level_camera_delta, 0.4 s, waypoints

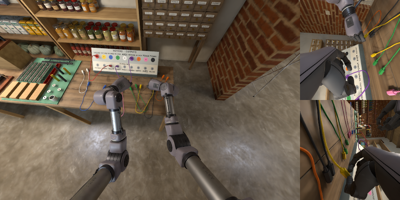R 18 669 482, -9 67 74, -99 -14 0, 2, tips 15 33 108, 22 55 109, 5 44 70, -11 40 62, -27 37 56. L -177 564 412, -24 67 71, -89 14 -43, 6, tips 16 -32 108, 22 -61 110, 5 -43 74, -11 -40 66, -27 -38 60. Base. Head 0 63. Camera 1538, 0 89 45, 100 0 0

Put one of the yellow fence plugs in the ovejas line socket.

R538476489500512500499t503517490i499486490m500500495r500501495l500501497 L500500500500500500501t500500500i500500500m500500500r500500500l500500500 B500500500
